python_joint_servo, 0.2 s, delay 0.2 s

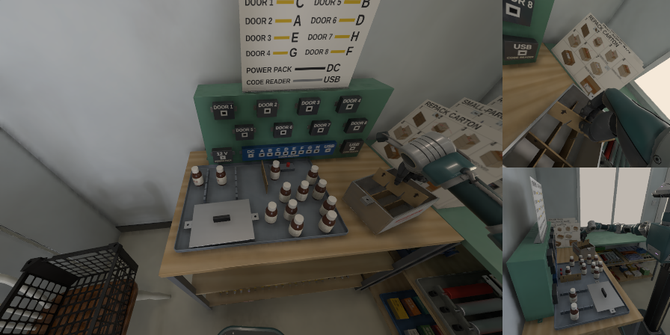R joints 43 71 -35 100 36 -92 74, 536 -489 153, 6 -8 -100, 51 -85 9, 0, tips 15 40 124, 24 52 125, 6 52 125, -10 43 56, -22 42 51. Torso joints 673. Base. Camera 135 -3 579, 73 3 -69, 4 -100 0
arm.servo_j([0.757, 1.233, -0.605, 1.745, 0.628, -1.605, 1.300])
arm.gripper.move(0.000)
arm.move_thumb(0.015, 0.040, 0.124)
arm.move_index(0.024, 0.052, 0.125)
arm.move_middle(0.006, 0.052, 0.125)
arm.move_ring(-0.010, 0.043, 0.056)
arm.move_little(-0.022, 0.042, 0.051)
torso.move(0.673)
base.move(0.000, 0.000, 0.000)

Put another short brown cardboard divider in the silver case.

arm.servo_j([0.755, 1.162, -0.630, 1.703, 0.540, -1.700, 1.428])
arm.move_thumb(0.018, 0.061, 0.115)
arm.move_index(0.022, 0.042, 0.121)
arm.move_middle(0.005, 0.041, 0.119)
arm.move_little(-0.021, 0.042, 0.051)
